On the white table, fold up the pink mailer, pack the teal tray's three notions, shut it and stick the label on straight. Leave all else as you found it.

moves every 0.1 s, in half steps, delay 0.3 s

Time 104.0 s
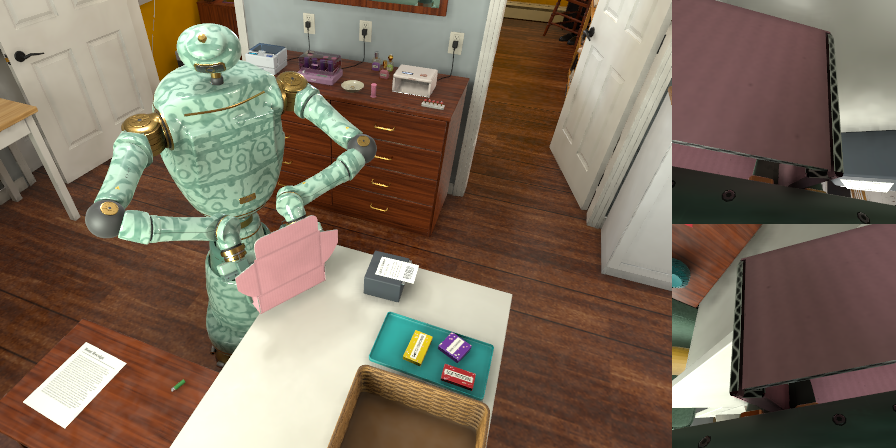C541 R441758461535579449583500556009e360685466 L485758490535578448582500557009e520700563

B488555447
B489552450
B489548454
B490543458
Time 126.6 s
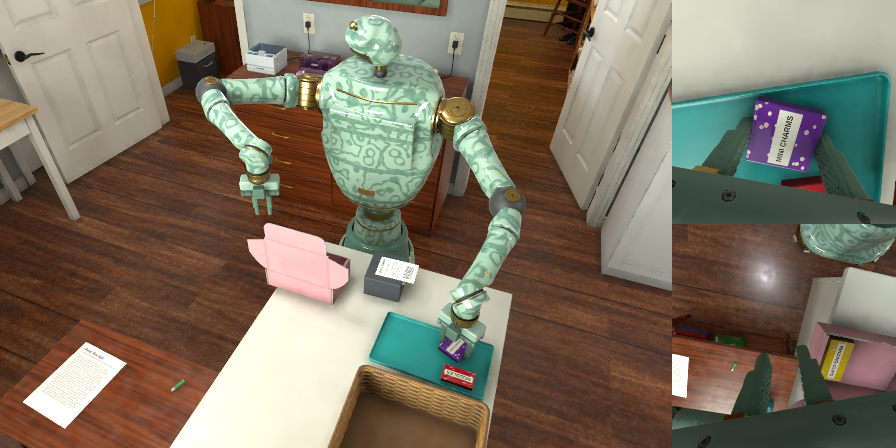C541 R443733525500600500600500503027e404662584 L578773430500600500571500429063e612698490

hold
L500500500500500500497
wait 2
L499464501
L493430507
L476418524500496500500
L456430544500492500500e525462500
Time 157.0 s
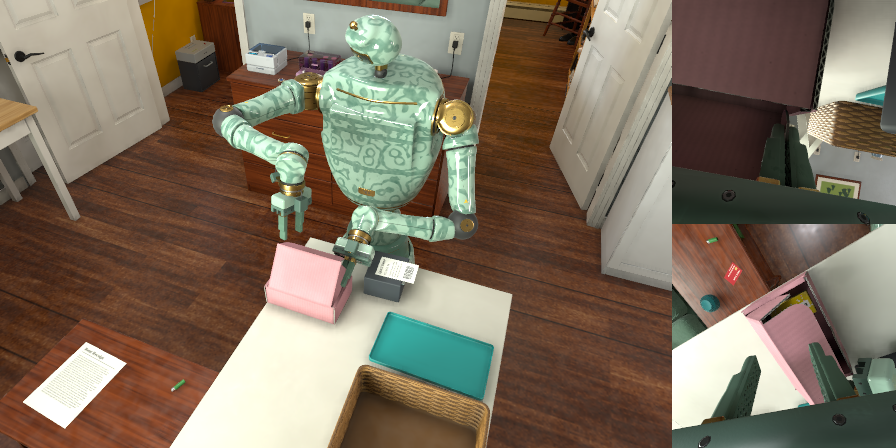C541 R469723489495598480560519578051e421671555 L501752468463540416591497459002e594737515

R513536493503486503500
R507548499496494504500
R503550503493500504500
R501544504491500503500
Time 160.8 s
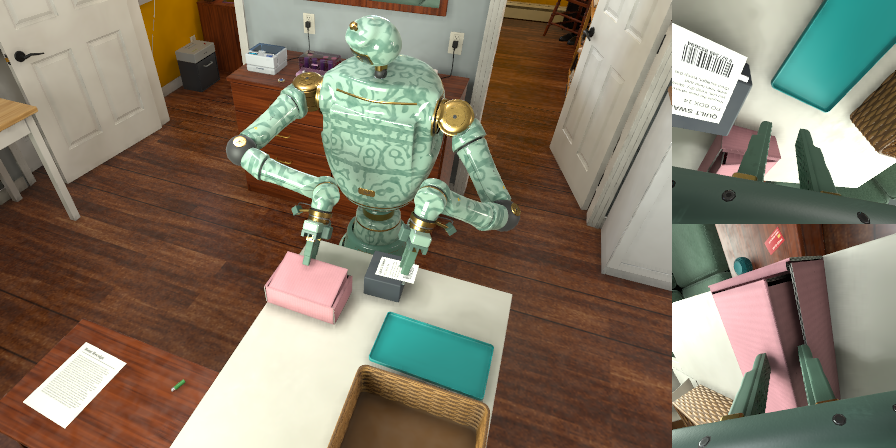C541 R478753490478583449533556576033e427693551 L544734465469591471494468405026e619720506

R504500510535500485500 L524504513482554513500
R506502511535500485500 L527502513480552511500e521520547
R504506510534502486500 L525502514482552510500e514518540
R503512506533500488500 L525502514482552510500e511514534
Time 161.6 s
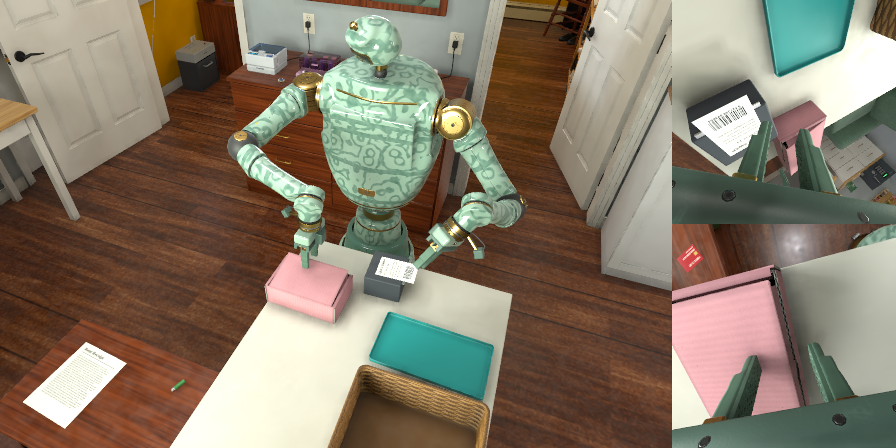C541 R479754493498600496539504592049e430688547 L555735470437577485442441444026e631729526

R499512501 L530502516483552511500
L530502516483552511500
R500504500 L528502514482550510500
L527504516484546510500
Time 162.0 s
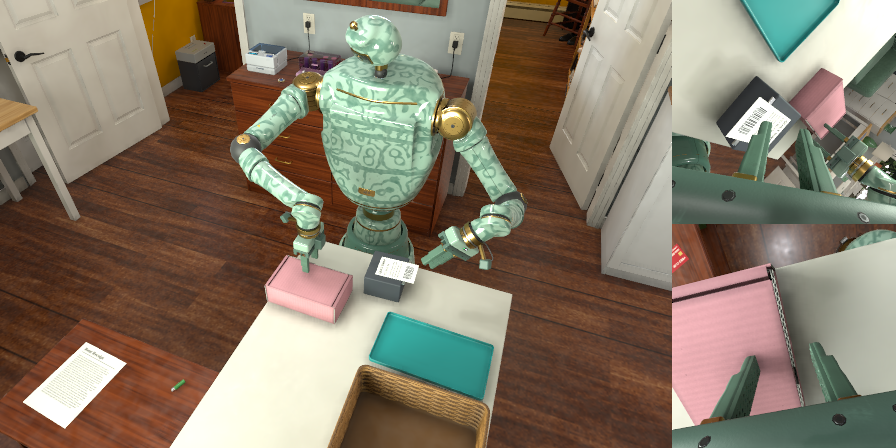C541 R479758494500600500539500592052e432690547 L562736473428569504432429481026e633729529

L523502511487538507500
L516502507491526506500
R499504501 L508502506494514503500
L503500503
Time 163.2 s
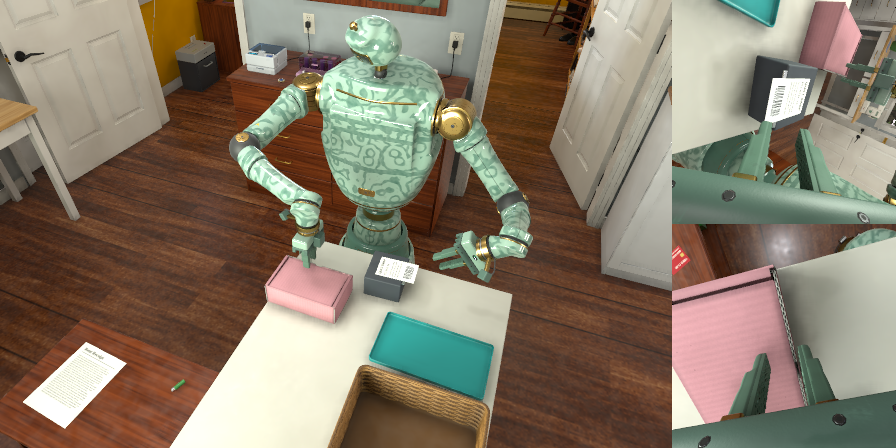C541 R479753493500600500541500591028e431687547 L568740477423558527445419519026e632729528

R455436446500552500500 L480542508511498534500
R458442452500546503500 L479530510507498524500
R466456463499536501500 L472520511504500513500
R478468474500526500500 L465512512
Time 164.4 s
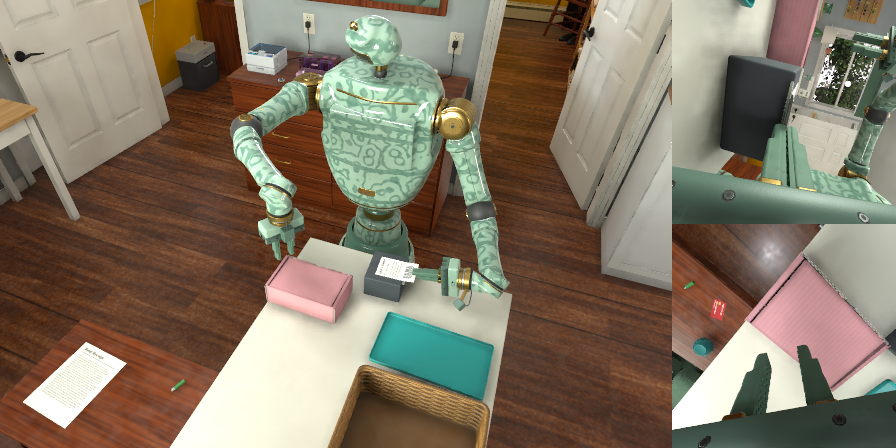C541 R464729476500600500585500553028e435672543 L554756482407517532484401505000e614743537

L507474499497500494500
L513444496497500489500e524488496
L517420492494498480500
L507420490493494473500
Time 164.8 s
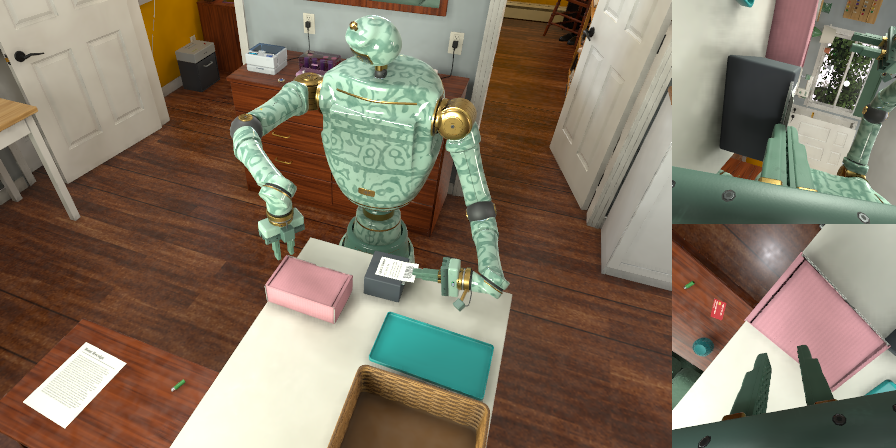C541 R464730476500600500585500553028e435672543 L554756482407516532485401505000e614743537

L477440486495486469500
L446462480499476467500
L421474474502468467500
L410476471502464465500e455504463
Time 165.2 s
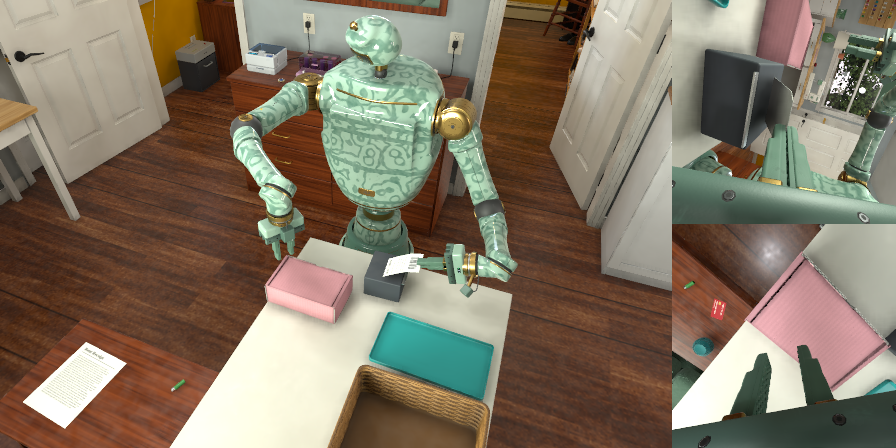C541 R464729476500600500585500553028e435672543 L556742481409529529472404508000e621740534

L408476470502460462500e449496452
L407478471502458462500e445488442
L404482474500456466500e435484440
L401486479499454470500e420486444
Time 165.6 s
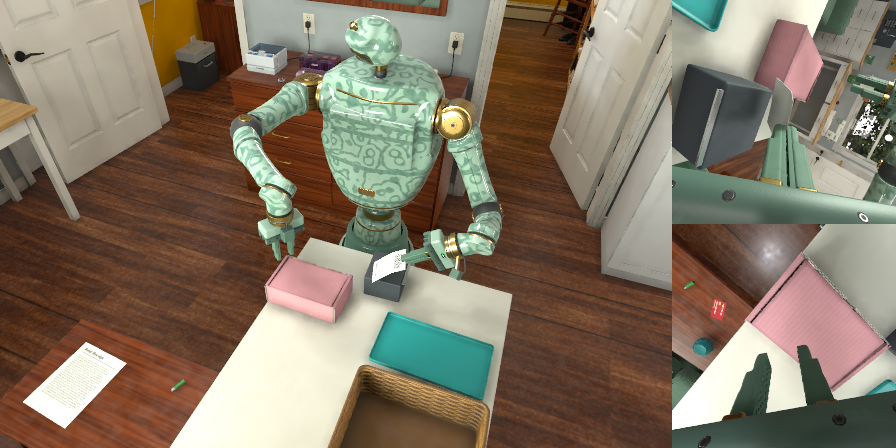C541 R464730476500600500585500553028e435672543 L542735476415551511448414500000e616739529

L398490488495450477500e407496465
L400496498492448486500e397506489
L402502509486448497500e399522523
L408510521482450507500
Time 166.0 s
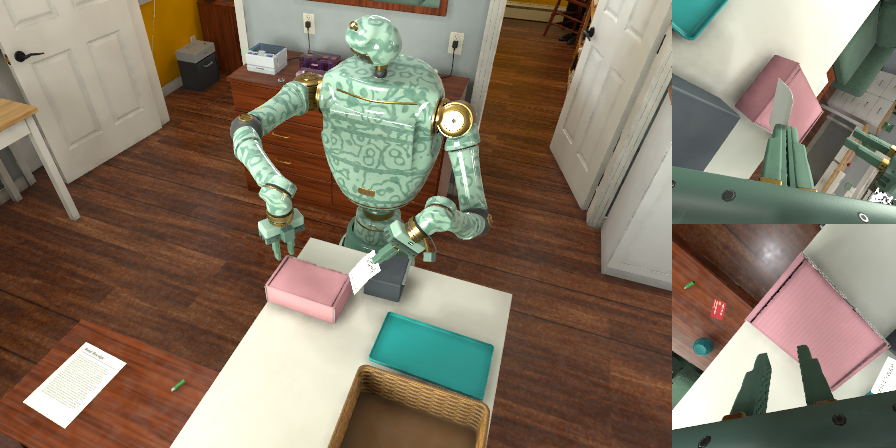C541 R464730476500600500585500553028e435672543 L522732470431571488432430480000e602736517

L416518529477452514500
L426522533476454521500
L435526539473458524500
L439528541472460525500
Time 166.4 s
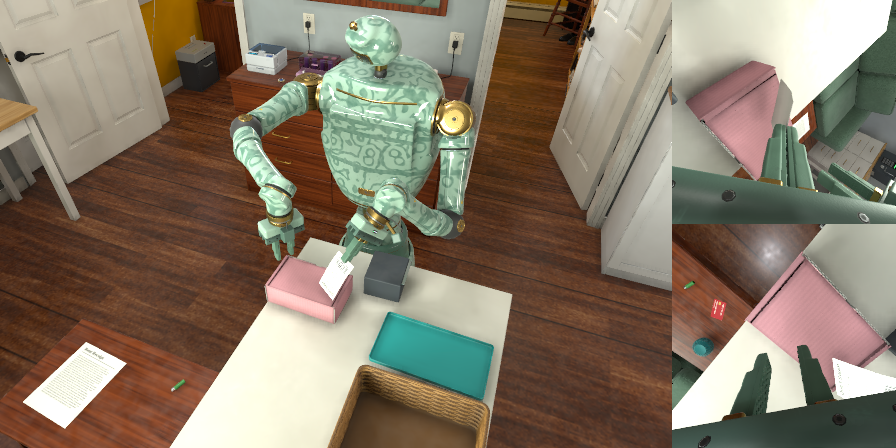C541 R464730476500600500585500553028e435672543 L502732472443571458440430462000e582740520

L443526542472462525500
L447526541474464525500
L459530535479472521500
L473534529483482514500
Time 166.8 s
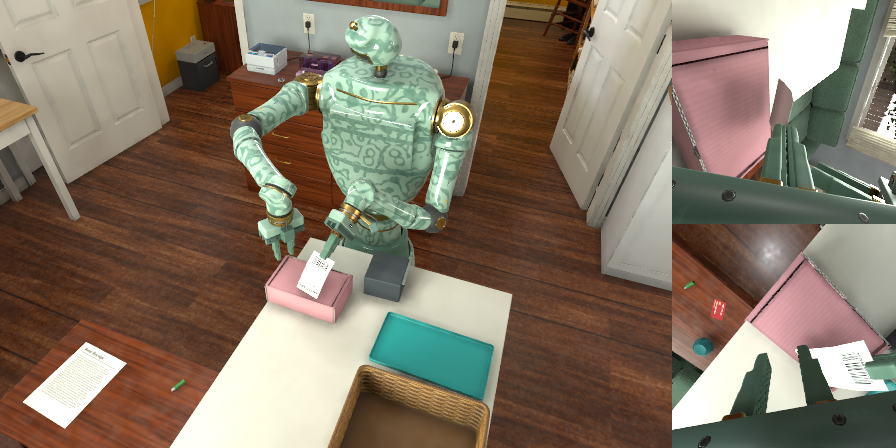C541 R464730476500600500585500553028e435672543 L487737479451552430465415461000e574746534

L490540521490490507500
L500544517
L504544513500498500500
L504538510
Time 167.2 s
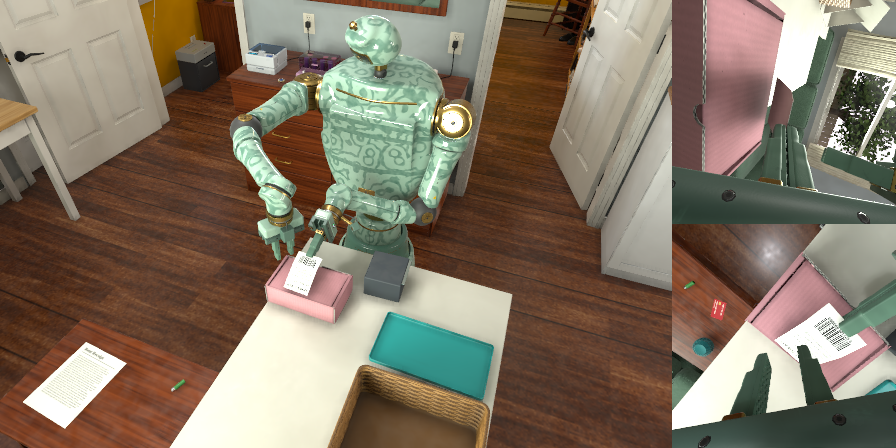C541 R463730476500600500585500553028e435672543 L479743486460533414486406470000e568747544

L503522506500500500500
hold
L500500500
hold
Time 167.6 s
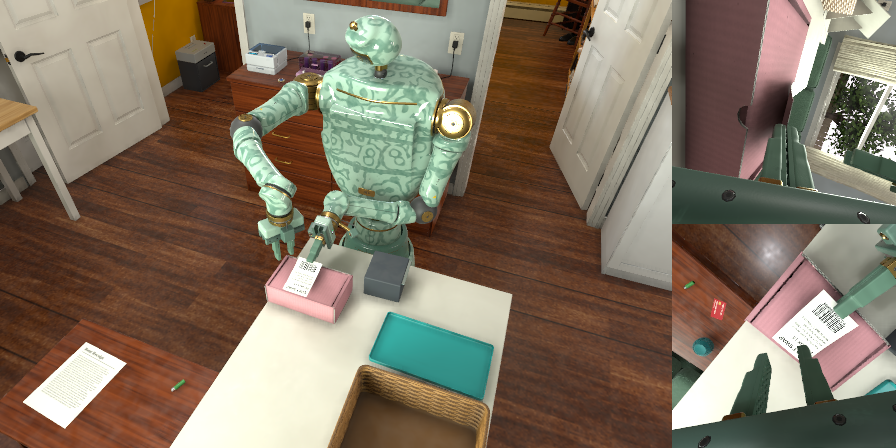C541 R464730476500600500585500553028e435672543 L479752489462531413488405471000e570748547

R501502501500498500500
R507516499500486500500 L501500504
R514532497500474500500 L501502504
R521548496500462500500 L501504504
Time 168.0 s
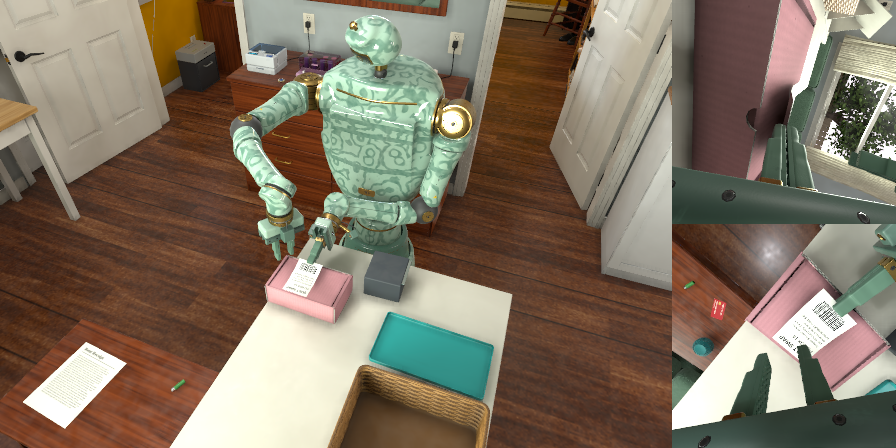C541 R464730476500600500585500553028e435672543 L479753489462531413488405471000e570748547

R525558495500452500500 L501506501
R527562493500450500500 L501508501
R525560495500452500500 L500508500
R521554496500460500500 L500508500
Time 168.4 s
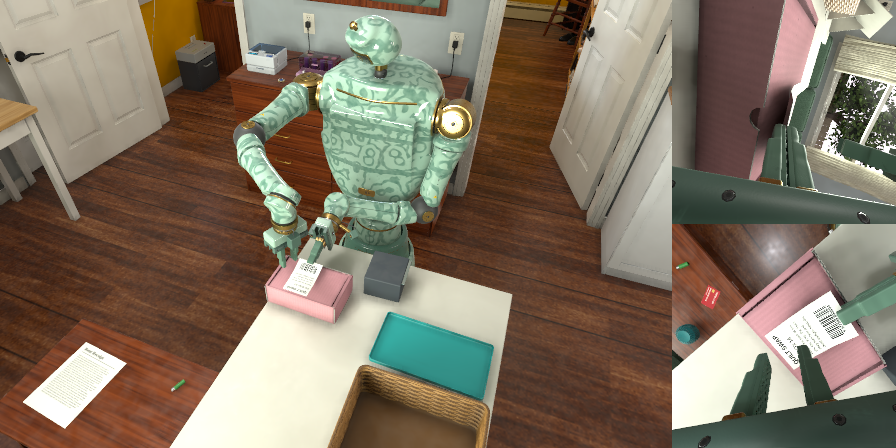C541 R467737475500600500572500570028e437676541 L479754490462531413488405471000e571749547

R516546496499472499500
R510538499497484500500
R503534500 L501500501
R501532501500498500500
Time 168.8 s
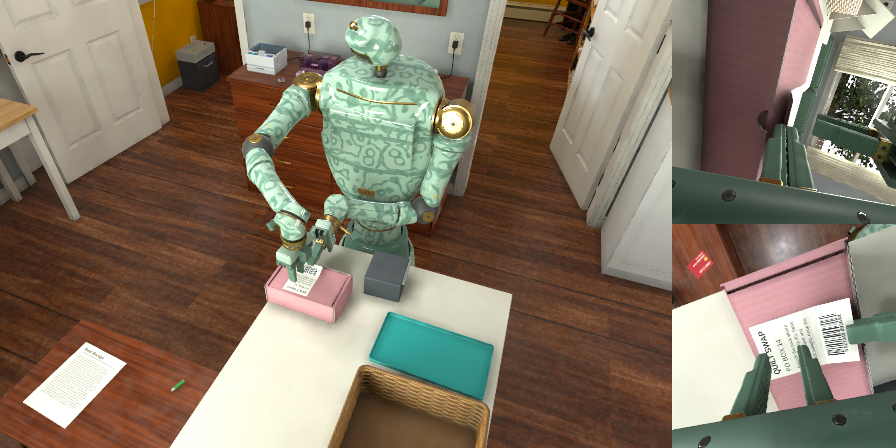C541 R472750474500600501546499589028e442685540 L479755490462531413488405471000e571749547

R501530501
R500518500
hold
hold
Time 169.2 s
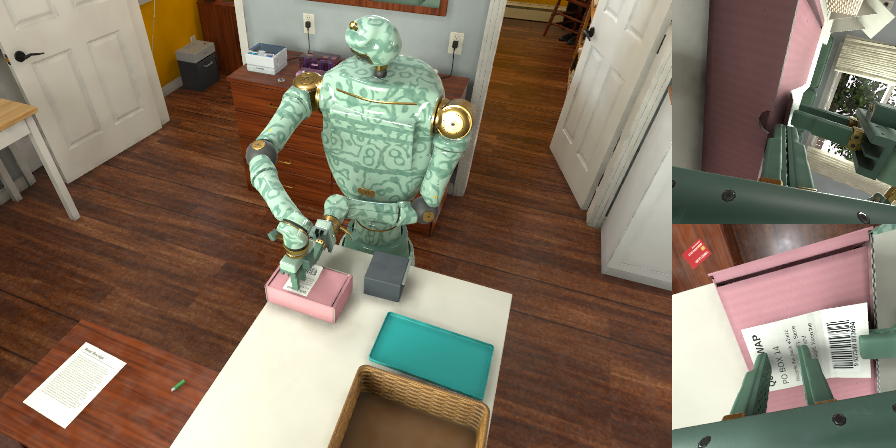C541 R472757473500600500542500591028e444690540 L479756490462531413488405471000e571749547

L500496500500500500510
L500494503500500500509
L503492511e504502501
L511490523501500501522e510504510
L521486533e517508520
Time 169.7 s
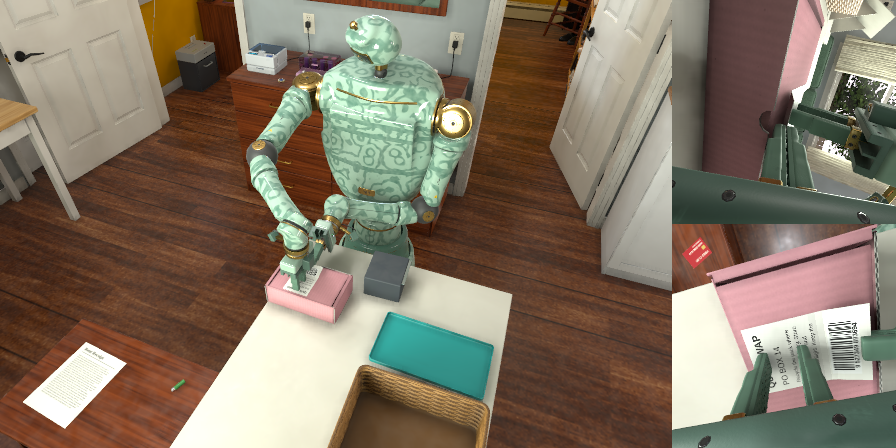C541 R472757473500600499542501591028e444691540 L479755490462531413487405472010e571749547

L528484531504500499500e520508526
L544486516516500493500e522508523
L554478498524500487500e518504513
L535482488518500490500e513496468
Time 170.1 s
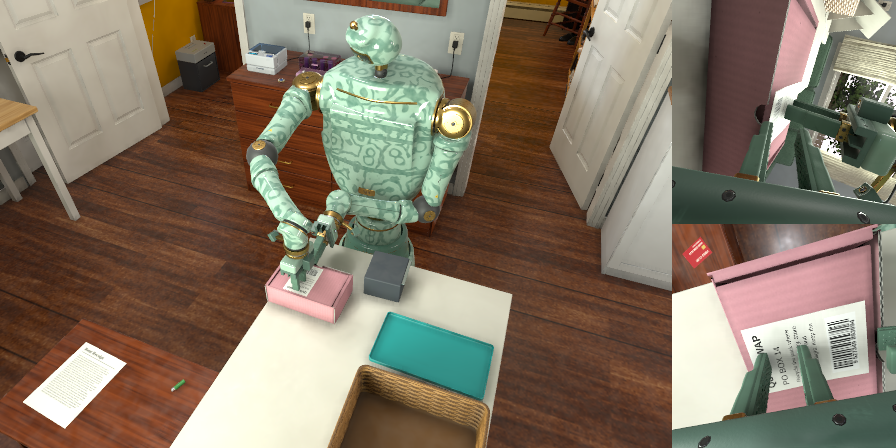C541 R472757473500600499542501591028e444691540 L481752494462531413488405472029e573749549

Le512488424
Le511478402
Le506470401
L499500499e502462405
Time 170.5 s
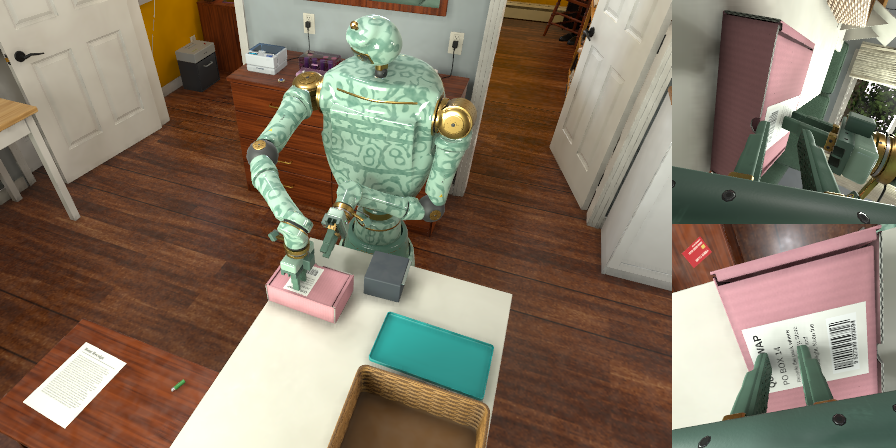C541 R473757474500600499542501591028e444691540 L490749495463543417483410461030e577750549

L499502499e495458409
Le491452414
Le488446419
Le482440425
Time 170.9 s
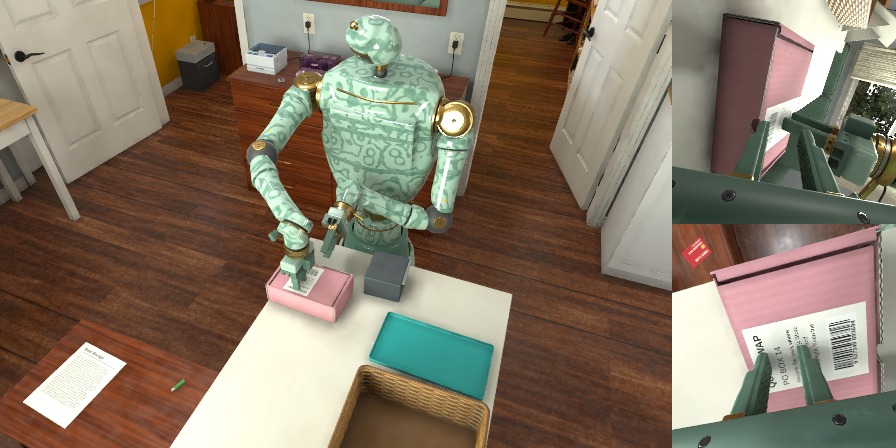C541 R473757474500600499542501591028e444691540 L490749495464543417483410461030e578744529

R499506501 L513494490509500497540e493444433
R499488504 L547478473526500489500e531460449
R504476516 L577464455541500482500e564470462
R518476538e469478511 L587458443545500481500e574466464
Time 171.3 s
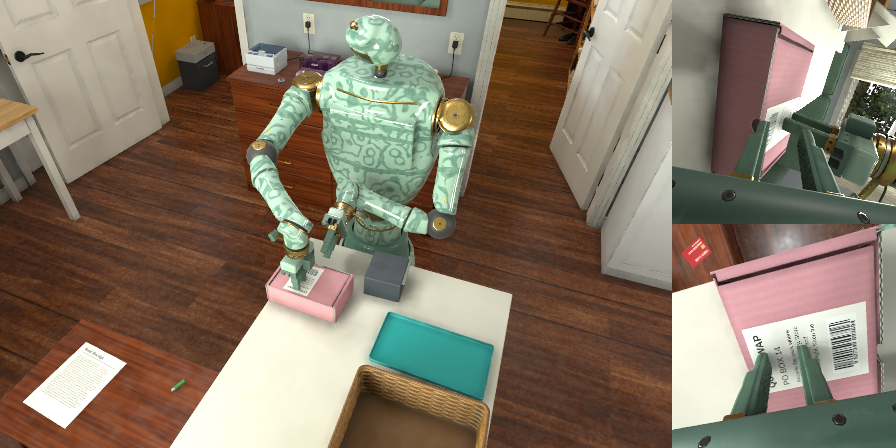C541 R473757474500600499542501591028e444691540 L490749495464543417483410461030e576733512

R524490553 L585458436545500481500e570458462
R519506545 L581460428545500481500e563448461
R513518530 L577462427544500482500
R507526516 L571466433541500485500
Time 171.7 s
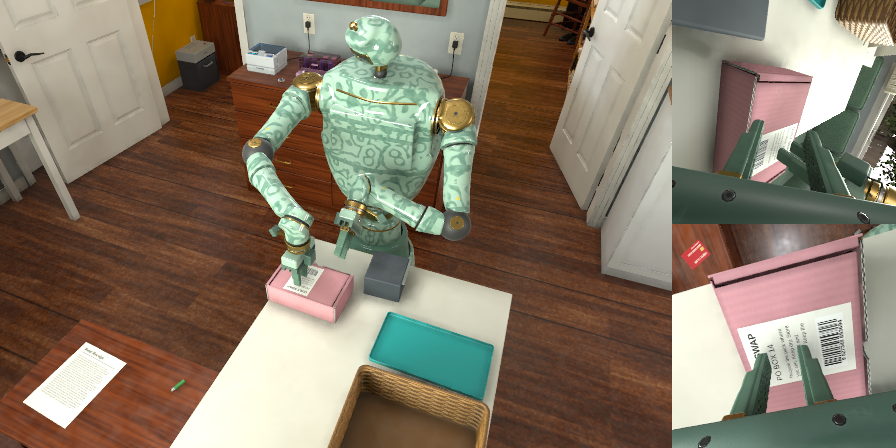C541 R474754477500600500542500591028e441688541 L503743486470565430474424441057e586725502

R501524507 L561470445534500486500
R500514503 L546476461526500489500
L528486475517500492500
L514494486
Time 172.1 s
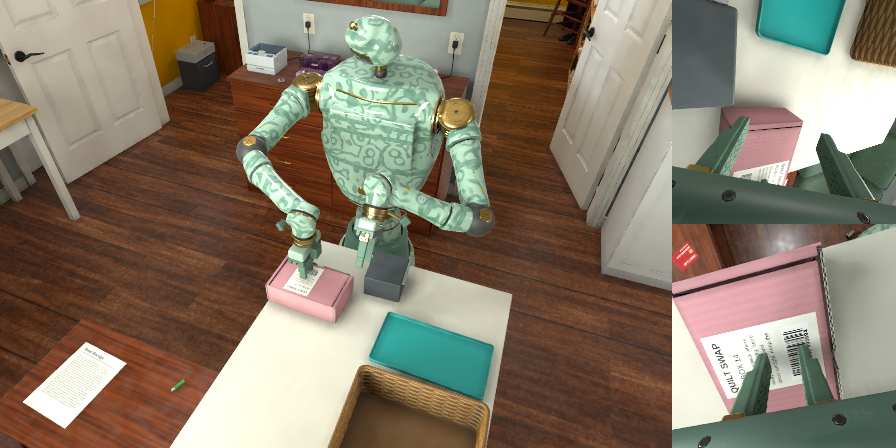C541 R477757484500600500542500591028e437689543 L519736471480586454466449421070e597714494

L503498494503500500500
hold
hold
hold
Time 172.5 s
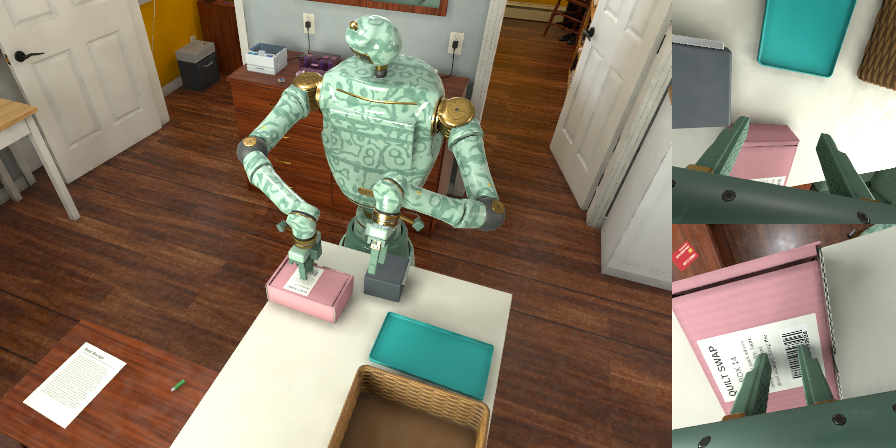C541 R477757484500600499542501591028e437690543 L525732465485593466463463415070e601707491

hold
L499502501
hold
L499502499
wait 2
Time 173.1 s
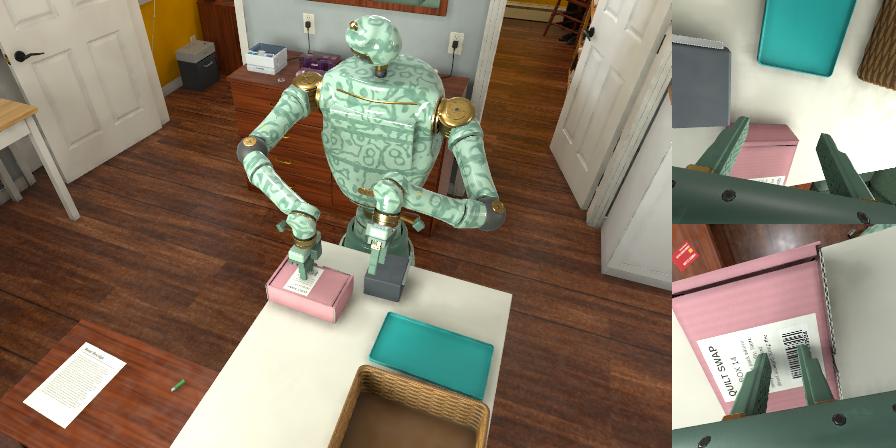C541 R477757484500600499542501591028e437690543 L525732465485593466463463415070e601707491

R499496501 L500500500
R499482501503500500540
R497458500500502500540
R494440500500506500534
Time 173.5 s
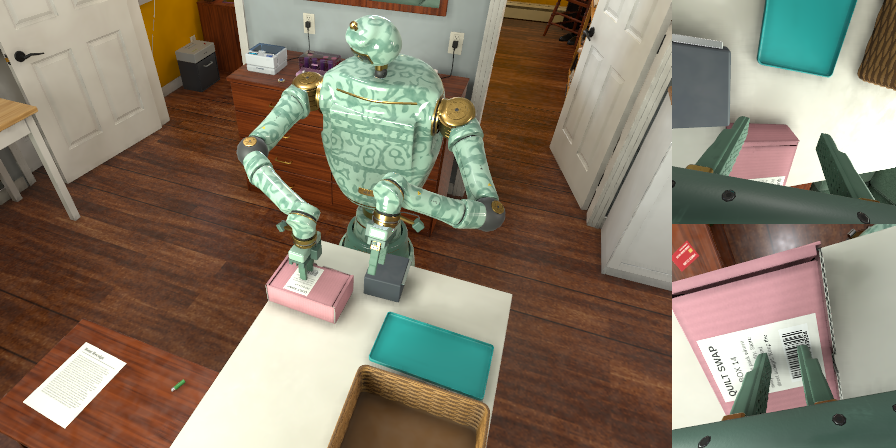C541 R477757484500600499542501591029e437690543 L525732465485593466463463415070e601707491

R479436501500518500500
R465440498500532500500
R451436498500546500500
R443430500500552500500
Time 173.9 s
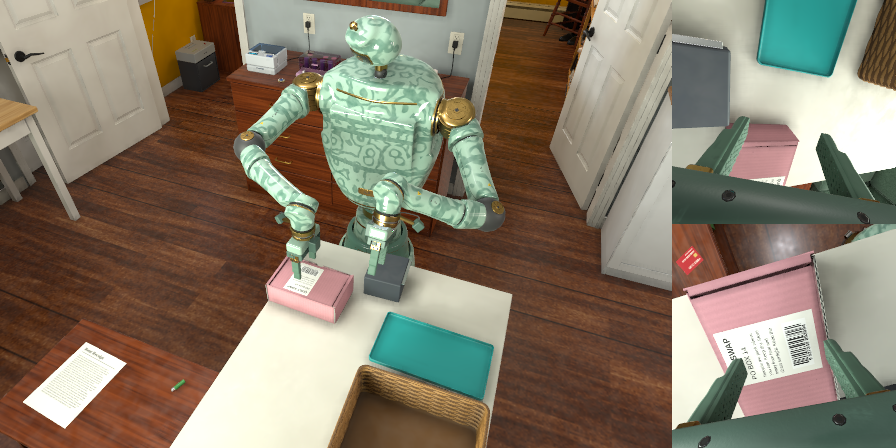C541 R476748484500600500545500589080e436685543 L525732465485593466463463415070e601707491

R442432501500552500500
R449438500501546499500
R459452498503536500500
R472466500501526501500
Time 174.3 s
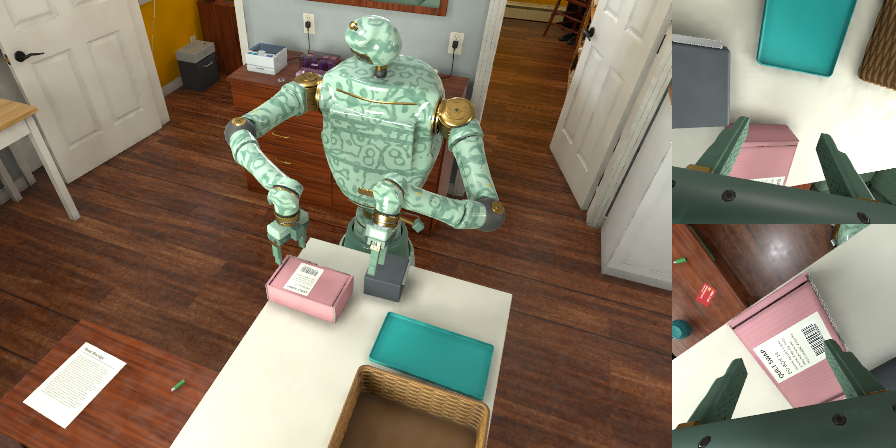C541 R465735484500600499571501570080e430676546 L525732465485593466463463415070e601707491

R486482500
R496494501500504500500
hold
hold
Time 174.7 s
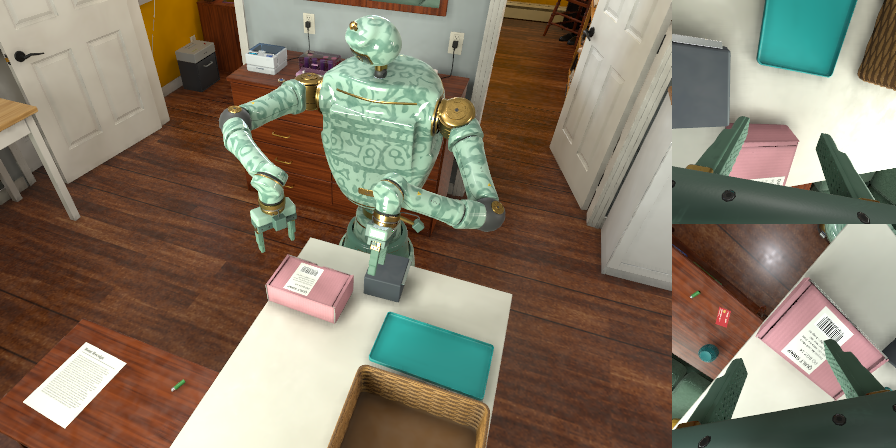C541 R458726483500600500586500551080e427668549 L525732465485593466463463415070e601707491

hold
hold
hold
hold
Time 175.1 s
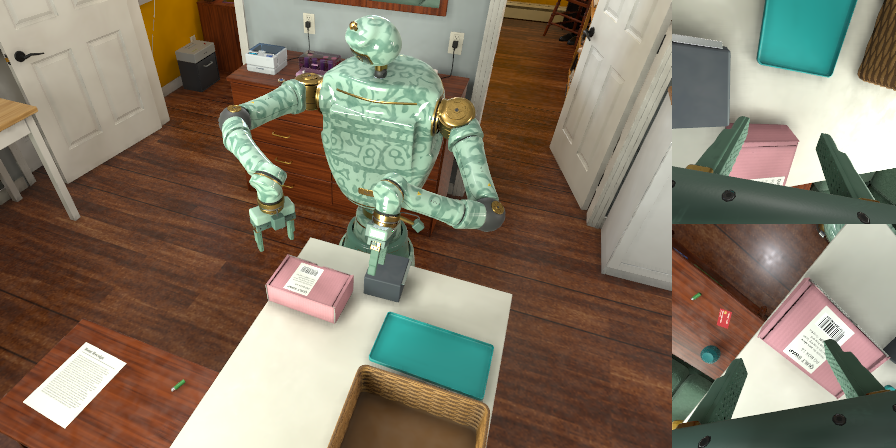C541 R458726483500600500586500550080e427668549 L525732465485593466463463415070e601707491

hold
hold
hold
hold
